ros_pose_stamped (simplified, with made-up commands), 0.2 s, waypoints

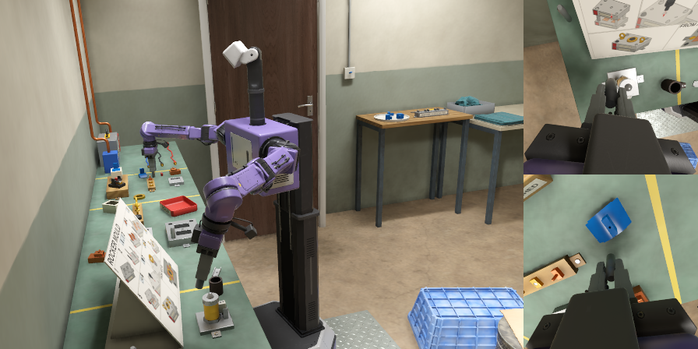R 330 -743 47, 0 1 -100, -45 -90 -1, 15. L 555 665 184, 25 -17 -95, -53 -85 1, 19. Base. Camera 868 1644 755, -42 -85 -31, -89 46 -4
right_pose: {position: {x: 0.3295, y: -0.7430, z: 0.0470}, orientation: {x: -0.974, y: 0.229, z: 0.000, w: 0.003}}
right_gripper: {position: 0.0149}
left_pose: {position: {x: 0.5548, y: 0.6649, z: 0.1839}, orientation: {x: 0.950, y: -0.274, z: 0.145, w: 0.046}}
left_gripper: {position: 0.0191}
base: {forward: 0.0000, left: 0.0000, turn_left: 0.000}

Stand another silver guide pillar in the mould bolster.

right_pose: {position: {x: 0.3300, y: -0.7432, z: 0.0500}, orientation: {x: -0.973, y: 0.229, z: -0.001, w: 0.003}}
right_gripper: {position: 0.0000}
left_pose: {position: {x: 0.5554, y: 0.6638, z: 0.1846}, orientation: {x: 0.950, y: -0.274, z: 0.145, w: 0.046}}
left_gripper: {position: 0.0000}
base: {forward: 0.0000, left: 0.0001, turn_left: 0.000}
